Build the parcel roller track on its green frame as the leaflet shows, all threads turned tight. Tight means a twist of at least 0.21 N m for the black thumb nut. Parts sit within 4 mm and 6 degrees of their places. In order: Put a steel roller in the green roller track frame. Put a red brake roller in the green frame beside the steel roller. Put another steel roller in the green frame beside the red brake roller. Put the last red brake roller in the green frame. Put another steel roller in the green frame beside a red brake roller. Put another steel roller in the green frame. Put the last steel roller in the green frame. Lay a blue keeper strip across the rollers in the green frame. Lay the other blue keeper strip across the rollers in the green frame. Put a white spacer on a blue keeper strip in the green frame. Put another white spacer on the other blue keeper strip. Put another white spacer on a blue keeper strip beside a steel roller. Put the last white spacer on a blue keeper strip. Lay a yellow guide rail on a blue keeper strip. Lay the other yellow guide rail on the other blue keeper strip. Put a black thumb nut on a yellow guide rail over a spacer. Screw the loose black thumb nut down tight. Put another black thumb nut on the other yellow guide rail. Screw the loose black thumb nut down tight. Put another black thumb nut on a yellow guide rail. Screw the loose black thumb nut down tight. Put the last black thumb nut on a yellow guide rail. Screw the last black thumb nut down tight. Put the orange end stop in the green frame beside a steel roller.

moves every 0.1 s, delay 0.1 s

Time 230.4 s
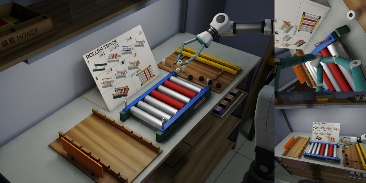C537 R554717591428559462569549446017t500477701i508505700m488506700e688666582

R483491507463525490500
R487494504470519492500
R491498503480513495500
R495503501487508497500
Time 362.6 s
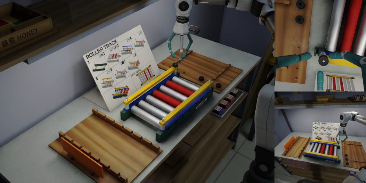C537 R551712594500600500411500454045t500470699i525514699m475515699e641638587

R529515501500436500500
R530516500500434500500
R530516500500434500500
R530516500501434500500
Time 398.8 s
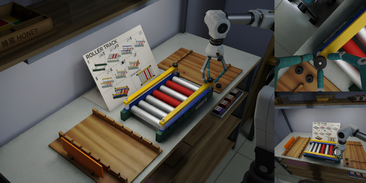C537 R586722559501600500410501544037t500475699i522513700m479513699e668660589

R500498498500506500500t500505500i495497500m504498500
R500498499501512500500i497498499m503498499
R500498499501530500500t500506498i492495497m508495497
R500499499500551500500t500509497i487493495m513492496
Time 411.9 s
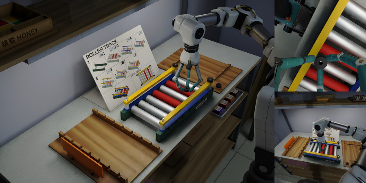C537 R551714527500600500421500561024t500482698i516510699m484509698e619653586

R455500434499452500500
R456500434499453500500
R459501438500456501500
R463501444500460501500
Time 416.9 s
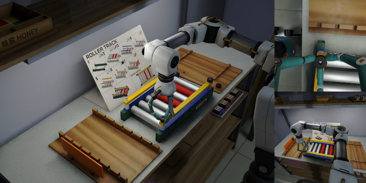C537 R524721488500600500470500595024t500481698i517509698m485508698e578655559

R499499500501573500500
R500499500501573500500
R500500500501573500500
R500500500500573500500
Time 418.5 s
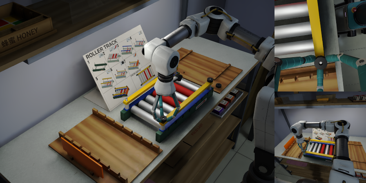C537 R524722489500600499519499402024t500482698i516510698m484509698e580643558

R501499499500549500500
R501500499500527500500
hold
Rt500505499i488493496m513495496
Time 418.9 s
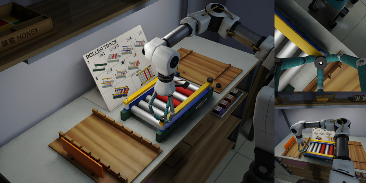C537 R524722489500600500449500414024t500482698i516510698m485509698e580640557

hold
hold
R501499499500494500500t500503499i493496498m507498498
R501499499500486500500t500500499i499500500m500500501
R500500499500466500500t500499500i501500500m499500500
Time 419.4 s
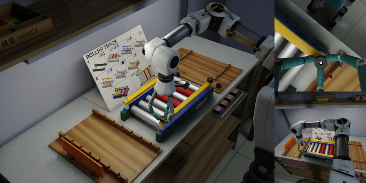C537 R524722489500600500448500415024t500482698i516510698m484509698e580640557

R500500498500446500500t500498500i502500500m499501500
R500500498500431500500t500497500m499502499
R500499498500425500500t500498500
R500499499500423500500
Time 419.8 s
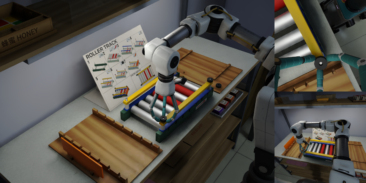C537 R524722489500600500497500400029t500480698i518512699m482510699e580643558

R500499499501423500500
R500499499501423500500m501500500
R500499498500423500500
R501499498500423500500
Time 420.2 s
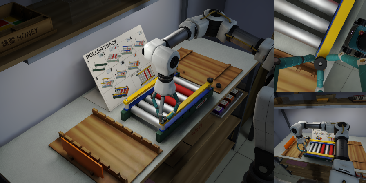C537 R524722489500600500576500435030t500479698i518511699m481511698e579647558

R501500498500423500500e500508502
R501499499500423500500
R500499498500423500500t500498501i502501500m498501500
R500499498500423500500
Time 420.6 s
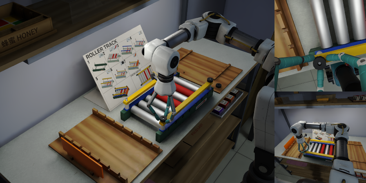C537 R524722489500600500598500518030t500479698i518511699m482511698e578650559

R500499499500423500500
R500499499500423500500t500499501i501500501m499500501
R500499499500423500500
R500500498500424500500t500499500
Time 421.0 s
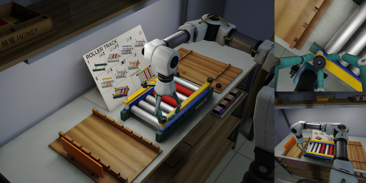C537 R524722489500600500547500588034t500477699i520512699m479512699e578653559

R500499499500424500500t500499500
R501499499500423500500
R501499499500423500500i501500500
R500500498500423500500
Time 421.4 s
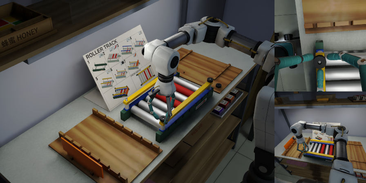C537 R524722489500600500462500592036t500476699i521512700m479512699e578655559

R500499498500423500500
R500499498500423500500
R500499499500423500500
R500500499500423500500
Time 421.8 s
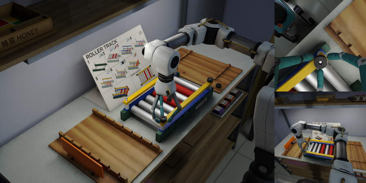C537 R524722489500600500404500528036t500476699i522512700m479512699e578657559

R500499499500427500500
R500499498500448500500
R500499498500472500500
hold
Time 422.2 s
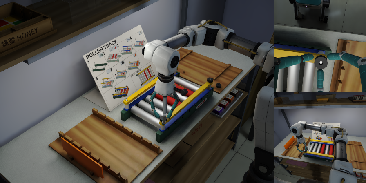C537 R524722489500600499414500449036t500476699i522512700m479512699e578659559

hold
hold
hold
R501498498501502500500t500505500i495498500m504498500
R500498498501503500500
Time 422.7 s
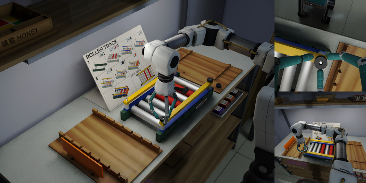C537 R524722489500600499419500442036t500476699i522512700m479512699e577659559

R500498498500506500500t500505500i495497500m504498500
R500499499500512500500t500502499i496497499m503498499
R500499499500531500500t500506498i491495497m508495497e502496502
R501499499500552500500i490495496m508495497
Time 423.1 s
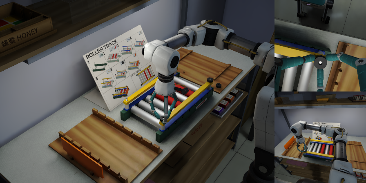C537 R524721488500600500415500447027t500481699i518510700m483510699e577659559

R501499498500568500500t500507498i489495496m508493497
R501499499500575500500
R500499499500577500500i490496497
R500499499500577500500
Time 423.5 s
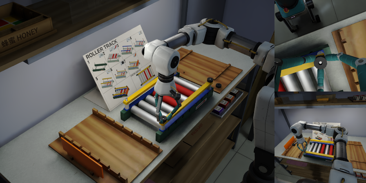C537 R524722488500600500401500512024t500482699i517509699m484510699e578657559

R500499499500577500500
R500499499500577500500
R500499499500577500500
R500499499500577500500e502492501
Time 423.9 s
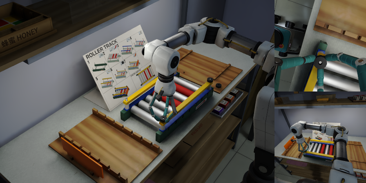C537 R524722488500600500447500585024t500482699i517509699m484510699e578656559

R500499499500577500500
R500499499500578500500
R500499499501578500500
R500499499500578500500
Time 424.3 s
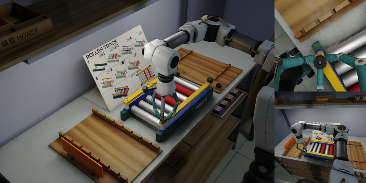C537 R524722488500600500533500595024t500482699i516509699m484509699e578653559

R500499499500577500500
R500499499500577500500t500509498i489495497m511493497
R500499499501577500500t500507498i491496497m509494497
R500499499501577500500
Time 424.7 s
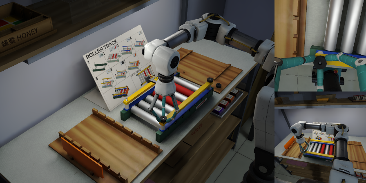C537 R524722488500600500594500533024t500482699i516509699m484509699e578651559

R501499499500577500500t500508498i489495496m511492496e502488499
R501499499500577500500t500509498i488494496m513491496
R501499499500577500500t500508498i489494496m511492496
R500499499500577500500t500509497i488493496m513492495
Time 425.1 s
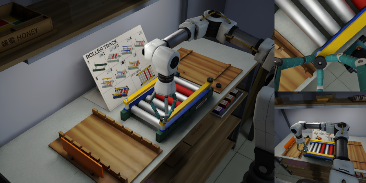C537 R524722488500600500585500448024t500482699i516510699m483509699e579647558

R500499499500578500500m514491495
R500499499500578500500
R501499499500577500500t500506499i491495497m509493497
R501499499500573500500t500506498i490494496m510492496
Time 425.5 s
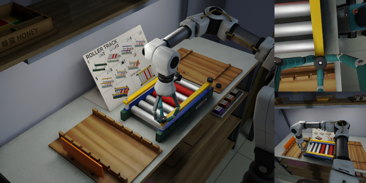C537 R524722488500600500512500401024t500483699i516510699m484510699e579644558

R500499499500552500500t500506499i491495497m509493497
R500499499500529500500t500506498m510492496
Rt500507498i489494496m511491496
Rt500506498i490495497m509492497
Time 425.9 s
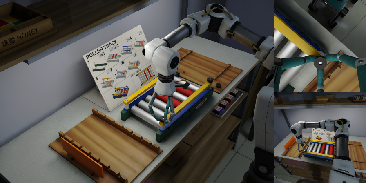C537 R524722488500600500449500414024t500482699i516510699m484510699e580641557

Ri491495497m508493497
hold
R501499499500497500500t500503499i495497498m504496498
R501499499500492500500t500500501i499500500m501500500
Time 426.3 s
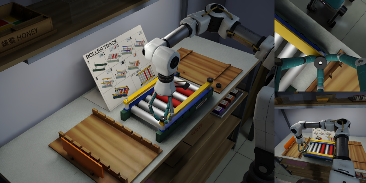C537 R524722488500600500446500416024t500482699i516510699m484510699e580641557

R500499499500476500500t500499500i501500500m499500500
R500499499500455500500t500498500i501500500m499501500
R500499499501437500500t500498500i502500500m499501500
R500499499501428500500t500497500i502501500m498502500
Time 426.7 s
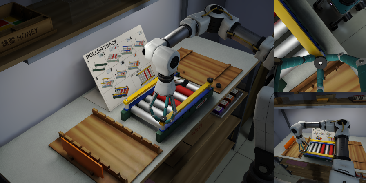C537 R524722488500600499476499403028t500480699i518511700m482511699e580642558

R500499498501424500500t500497500i503502500m497501500
R500499498500423500500i502501500m498501500
R500500498500423500500
R500499498500423500500t500499500
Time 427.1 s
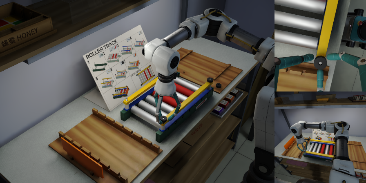C537 R524722488500600500559500419034t500477699i521512700m479512699e579646558

R501499498501423500500
R501499498501423500500t500499500i501500500m499500500
R501499499500423500500
R500500499500423500500e500507502
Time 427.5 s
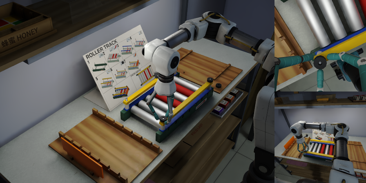C537 R524722488500600500600500496036t500476699i521512700m479512699e578650558

R500500499500423500500
R500499499500423500500
R500498498500423500500
R500499499500423500500
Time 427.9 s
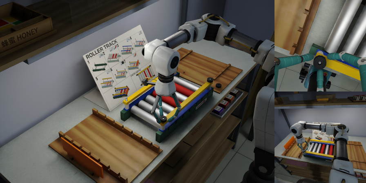C537 R524722488500600500566500575036t500476699i522512700m479512699e578652559

R500500498500423500500
R500500498500423500500
R500499498500423500500
R500499499500423500500
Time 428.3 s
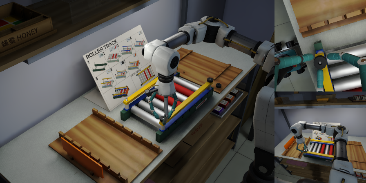C537 R524722488500600500483500599036t500476699i522512700m479512699e578655559

R501499499500423500500
R501499499500423500500
R501499499500423500500
R500499499500423500500e501502501
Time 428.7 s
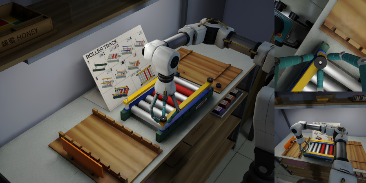C537 R524722488500600500413500549036t500476699i522512700m479512699e577657559

R500499499500423500500
R500499498500423500500
R500500498500436500500
R500500498500460500500
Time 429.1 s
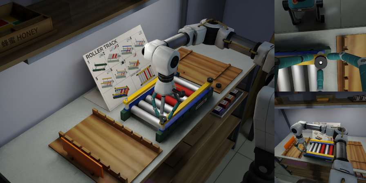C537 R524722488500600500407500463036t500476699i522512700m479512699e578658559

hold
hold
hold
hold
